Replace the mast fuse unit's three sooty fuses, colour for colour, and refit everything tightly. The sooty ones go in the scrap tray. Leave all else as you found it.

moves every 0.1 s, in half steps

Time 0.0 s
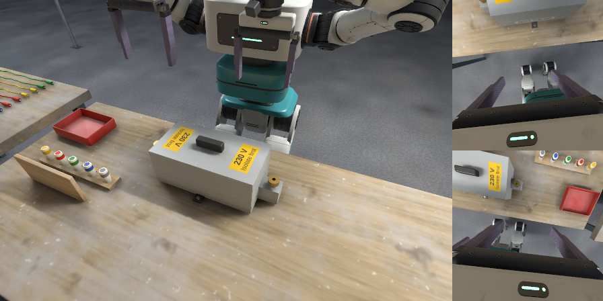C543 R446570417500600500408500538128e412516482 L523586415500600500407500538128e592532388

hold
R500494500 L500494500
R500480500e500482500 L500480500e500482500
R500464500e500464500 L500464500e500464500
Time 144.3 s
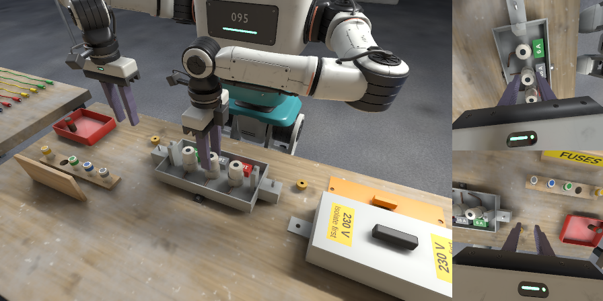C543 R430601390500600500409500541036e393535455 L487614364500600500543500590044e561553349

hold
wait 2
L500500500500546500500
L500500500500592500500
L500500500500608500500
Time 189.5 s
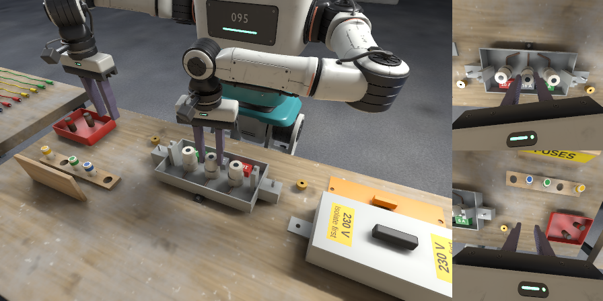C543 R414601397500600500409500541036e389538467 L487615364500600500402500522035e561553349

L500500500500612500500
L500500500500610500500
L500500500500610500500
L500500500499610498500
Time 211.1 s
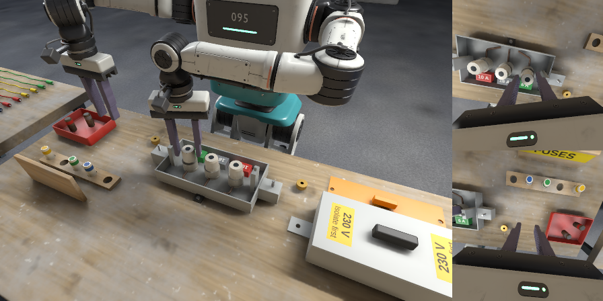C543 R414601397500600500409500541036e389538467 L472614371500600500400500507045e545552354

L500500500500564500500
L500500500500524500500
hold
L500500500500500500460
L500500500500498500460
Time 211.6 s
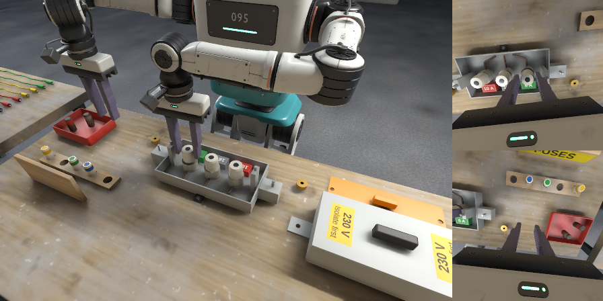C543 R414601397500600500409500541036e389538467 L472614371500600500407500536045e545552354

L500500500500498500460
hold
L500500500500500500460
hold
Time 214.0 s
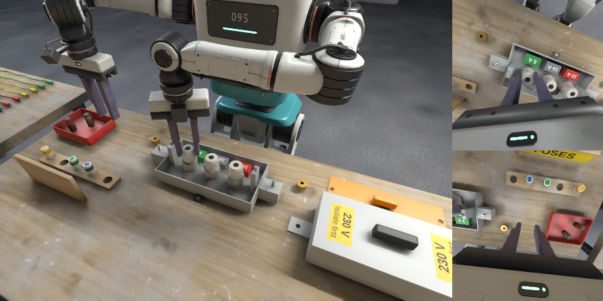C543 R414601397500600500409500541036e389538467 L472614371500600500598500518035e545552354

L500500500500390500500
L500500500500390500500
L500500500500396500510
L500500500500434500500
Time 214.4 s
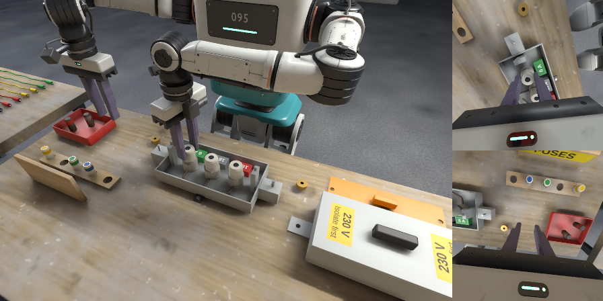C543 R414601397500600500409500541036e389538467 L472614371500600500555500584035e545552354

hold
hold
hold
hold
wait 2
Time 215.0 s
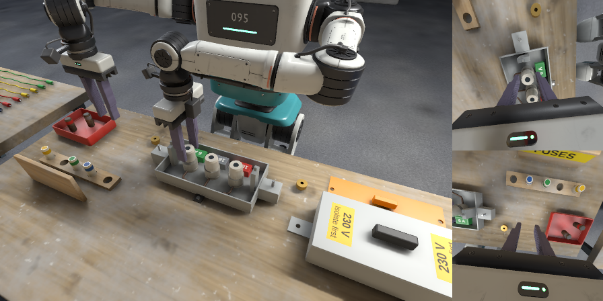C543 R414601397500600500409500541036e389538467 L472614371500600500546500589045e545552354

L500500500500546500500
L500500500500592500500
L500500500500608500500
L498500501500608500500
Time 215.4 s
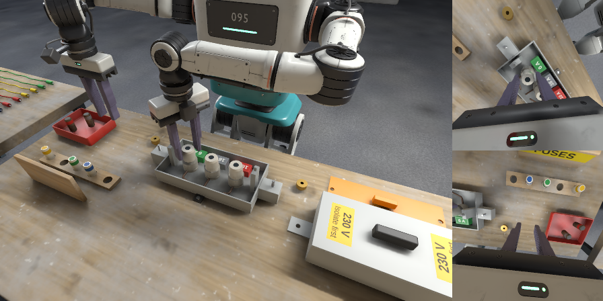C543 R414601397500600500409500541036e389538467 L472614371500600500579500561045e545552354

L498500501500608500500
L500500500500608500500
L500500500500610500500
L500500500500610500500
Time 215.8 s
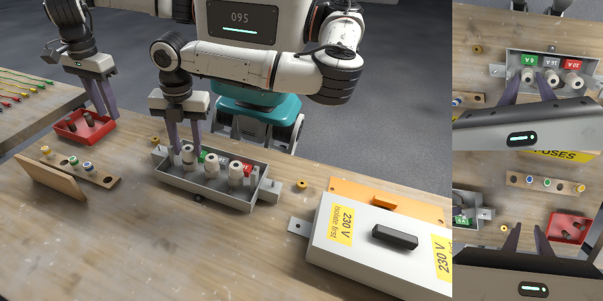C543 R414601397500600500409500541036e389538467 L472614371500600500596500473045e544552354

L500500500500608500500
L500500500500608500500
L500500500500610500500
L500500500500610500500
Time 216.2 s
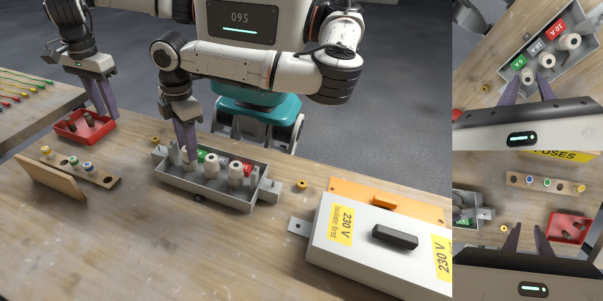C543 R414601397500600500409500541036e389538467 L472614371500600500546500411045e544552354

L500500500500610500500
L500500500500608500500
L500500500500608500500
L500500500500610500500
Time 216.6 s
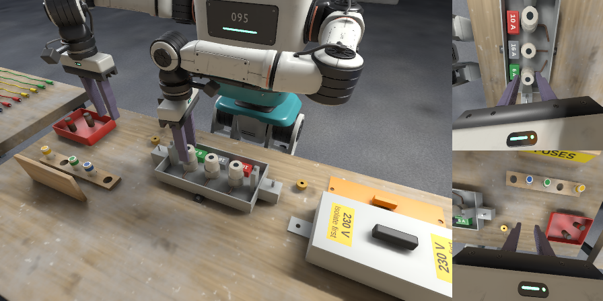C543 R414601397500600500409500541036e389538467 L472614372500600500466500406045e544552354

L500500500502610499500
L500500500502608499500
L500500500500608500500
L500500500500602500500
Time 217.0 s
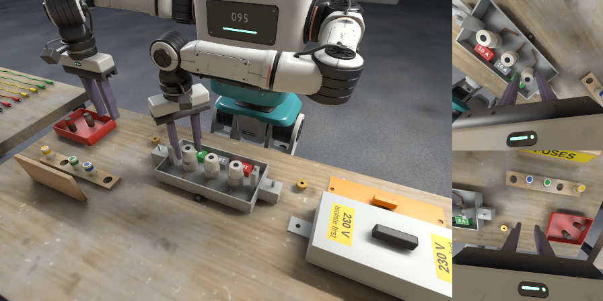C543 R414601397500600500409500541036e389538467 L472614372500600500408500461045e544552354

L500500500500564500500
L500500500500522500500
hold
L500500500500500500460
L500500500500500500460
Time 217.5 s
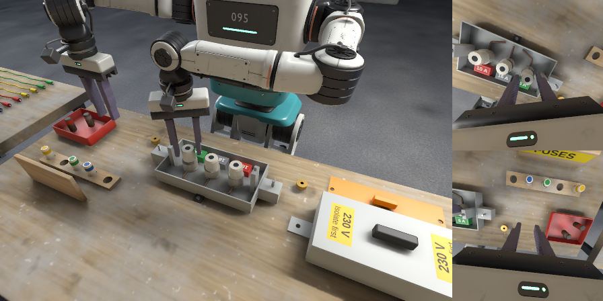C543 R414601397500600500409500541036e389538467 L472614371500600500401500489045e544552354

L500500500500500500460
hold
L500500500500500500460
hold
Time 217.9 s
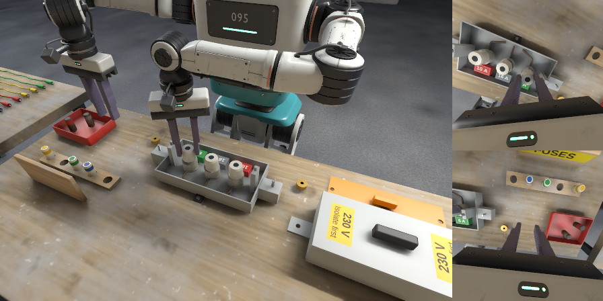C543 R414601397500600500409500541036e389538467 L472614372500600500401500489035e544552354

L500500500500492500500
L500500500500454500500
L500500500500412500500
L500500500500394500500
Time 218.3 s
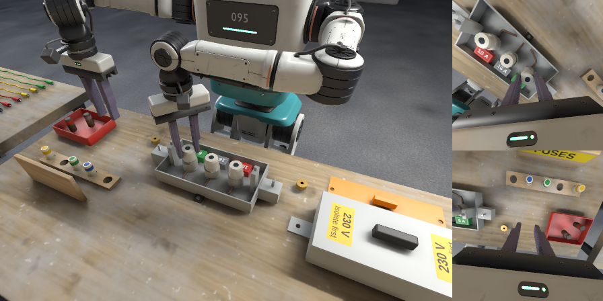C543 R414601397500600500409500541036e389538467 L472614371500600500415500447035e544552354

L500500500500392500500
L500500500500392500500
L500500500500390500500
L500500500500390500500
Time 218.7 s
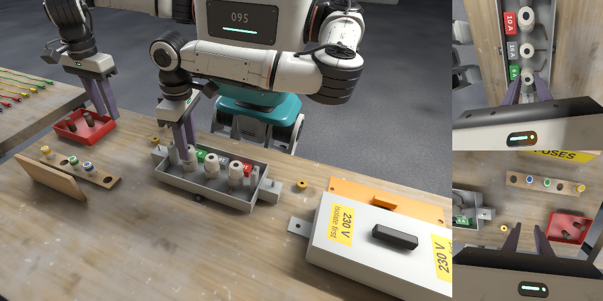C543 R414601397500600500409500541036e389538467 L472613371500600500481500402035e544552354

L500500500500390500500
L500500500500390500500
L500500500500392500500
L500500500498392501500
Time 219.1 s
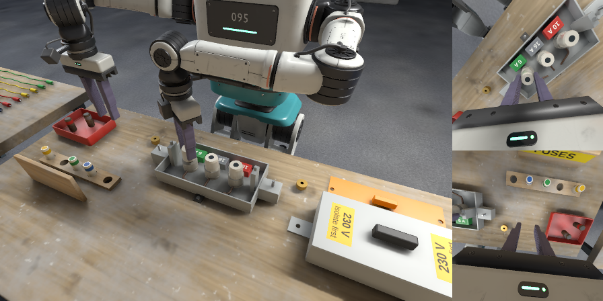C543 R414601397500600500409500541036e389538467 L472613371500600500559500419035e544552354

L500500500498390501500
L500500500500390500500
L500500500500390500500
L500500500500392500500
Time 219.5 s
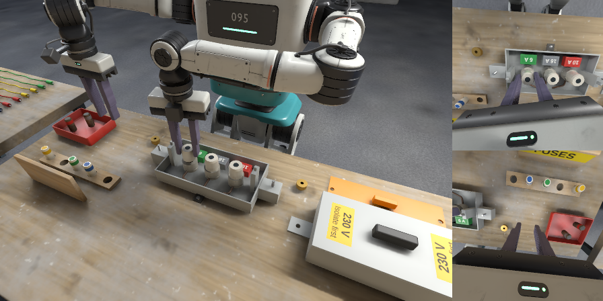C543 R414601397500600500409500541036e389538467 L472613371500600500599500488035e545552354

L500500500500392500500
L498500501500390500500
L498500501500390500500
L498500501500390500500
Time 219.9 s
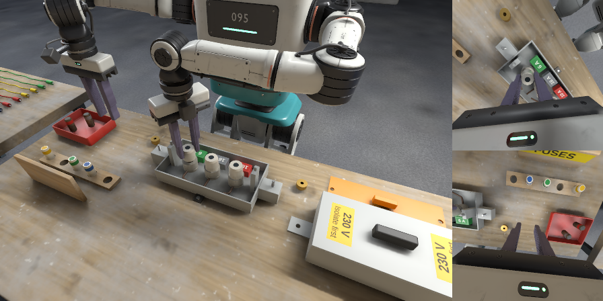C543 R415601397500600500409500541036e389538467 L472613371500600500582500557034e545552354

L498498501500398500500
L500494500500436500500
L500492500500478500500
L500494500
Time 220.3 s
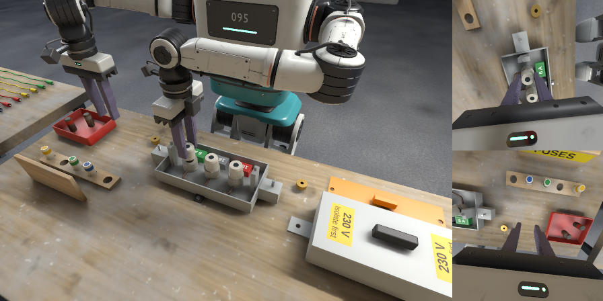C543 R414601397500600500409500541036e389538468 L472612371500600500546500589034e544551354

hold
hold
R524500489 L500480500
R552502477 L503458498
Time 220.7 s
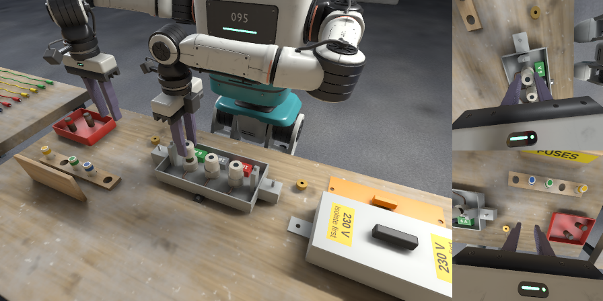C543 R418601395500600500409500541036e389538466 L472609372500600500546500589034e544550354

R580504463 L522442490
R600504454e528480420 L547440478e544462488
R612504450e538478409 L579460461e582458483
R613502449e546484407 L604486452500502500500e609478481
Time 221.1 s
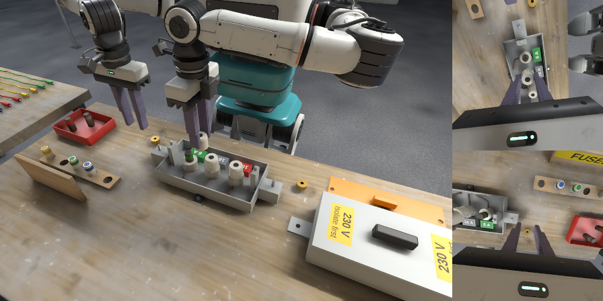C543 R440602386500600500409500541036e395534449 L484599365499600500546501589034e555542351

R613504449e554490409 L615500448e617500483
R612504450e560492412 L615502448501502497500
R605504454e562494423 L608500452501502497500
R593504458e562498432 L596500459
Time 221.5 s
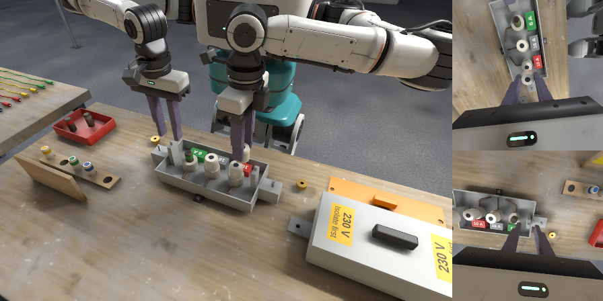C543 R463603375500600501409499541036e409532430 L509599355499600500547500588034e580543350

R567504468e547498454 L570500469
R542502481 L544500480
R517500490 L520500491499502498500
R505500497
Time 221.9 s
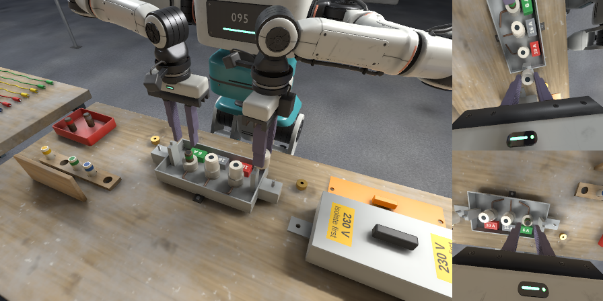C543 R472603371500600500409500541036e417532422 L517599351500600500548500588034e591544352

hold
hold
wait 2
L500498500
hold
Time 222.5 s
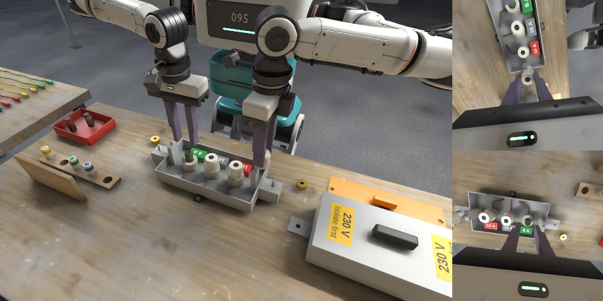C543 R472603371500600500409500541036e417532422 L517599351500600500548500588034e591544351

hold
hold
R498522501
R498546501
R500556500
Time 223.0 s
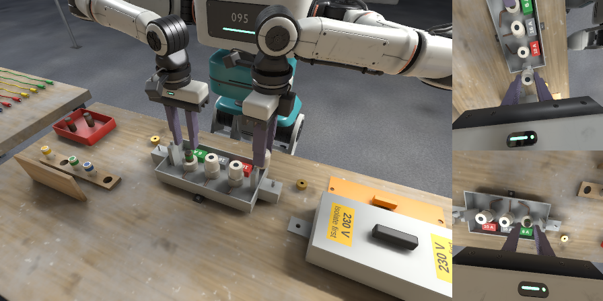C543 R471608371500600500409500541036e416534422 L517599351500600500548500588034e591544352

R500552500
R501540502
R501528502
R502514499
